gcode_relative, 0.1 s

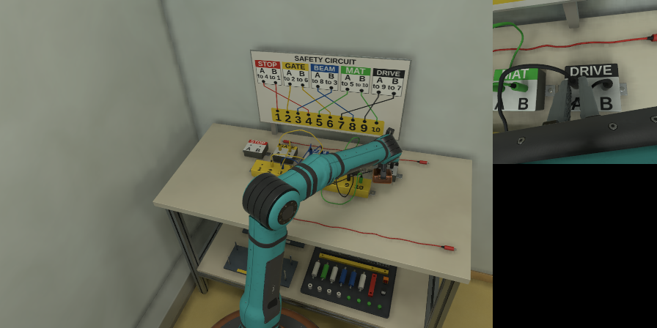R 786 -256 84, 63 11 -77, 17 -98 0, 12. Base. Camera -440 -353 1150, 66 38 -66, 39 -91 -14

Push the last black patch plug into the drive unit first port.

G91 G1 X-0.1 Y0.0 Z-2.4 A0.0 B0.0 C0.0 S0.0
